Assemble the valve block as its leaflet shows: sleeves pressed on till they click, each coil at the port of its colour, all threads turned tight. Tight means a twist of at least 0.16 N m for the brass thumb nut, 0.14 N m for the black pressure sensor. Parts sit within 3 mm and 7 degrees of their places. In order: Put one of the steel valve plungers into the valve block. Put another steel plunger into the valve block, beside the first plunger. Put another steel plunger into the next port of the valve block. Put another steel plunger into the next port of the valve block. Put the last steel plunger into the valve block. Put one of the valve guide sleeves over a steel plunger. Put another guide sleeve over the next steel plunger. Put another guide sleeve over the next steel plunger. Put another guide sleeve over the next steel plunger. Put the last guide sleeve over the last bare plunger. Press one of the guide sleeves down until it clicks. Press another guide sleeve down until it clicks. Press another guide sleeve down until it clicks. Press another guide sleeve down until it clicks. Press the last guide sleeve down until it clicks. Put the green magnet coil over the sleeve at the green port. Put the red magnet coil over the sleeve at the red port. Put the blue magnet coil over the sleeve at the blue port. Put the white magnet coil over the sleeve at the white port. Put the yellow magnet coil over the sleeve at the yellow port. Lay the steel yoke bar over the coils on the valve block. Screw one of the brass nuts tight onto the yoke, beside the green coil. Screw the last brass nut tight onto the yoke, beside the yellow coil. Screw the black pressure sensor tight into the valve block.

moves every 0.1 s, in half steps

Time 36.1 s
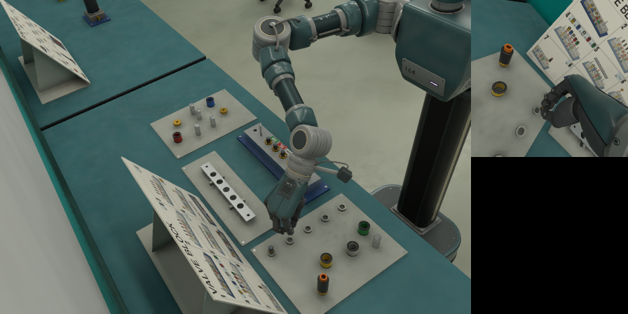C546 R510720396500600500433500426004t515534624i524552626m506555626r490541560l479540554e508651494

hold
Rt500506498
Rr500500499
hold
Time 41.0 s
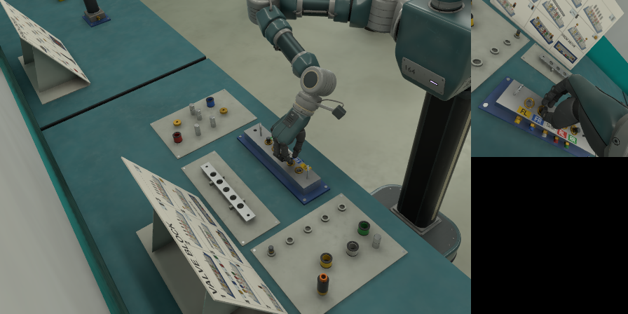C546 R515718453500600500416500445010t515531624i524555626m507558626r489543558l478541552e505648541

R483482426500494500500t500489500i500516500m500513500r500498504l500499504
R477492400500492500500t500492500r500500504e491488416
R475494392500492500500t500498500r500501503l500500503
R475496392500492500500r500500502
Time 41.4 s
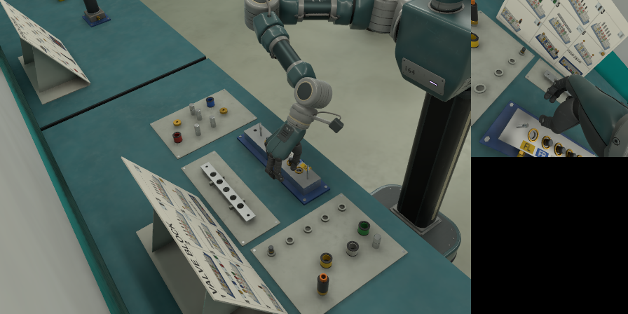C546 R510715434500600501419500441034t515522624i524571626m507571626r490542562l478540557e503645525

R475496394498492500500t500501500r500500502l501500502
R475500394498492500500
R473500392498492502500r500500501
R473504392500492502500r500499501l500499501
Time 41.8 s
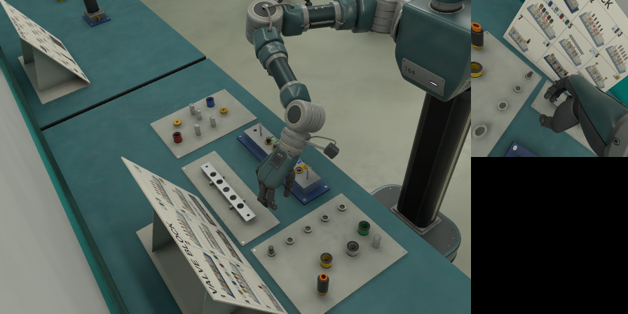C546 R504715412500600501423501437033t515523624i524571626m507571626r490542564l478540558e505647507

R473508394500492500500
R477514404498492500500r500499501
R481520420498494502500
R488528448498496502500l501500500
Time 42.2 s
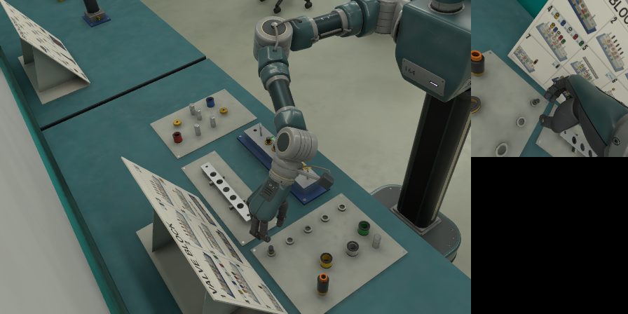C546 R499718392501600501426501433033t515523624i524571626m507571626r490541566l478539559e510650490

R494532472
R498526490
R500514498
hold
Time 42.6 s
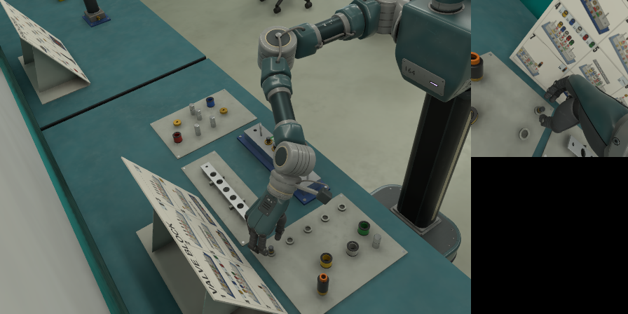C546 R498723388500600500427500432033t515523624i524571626m507571626r490540566l479539559e511654486

hold
R502500500500498500500
hold
hold
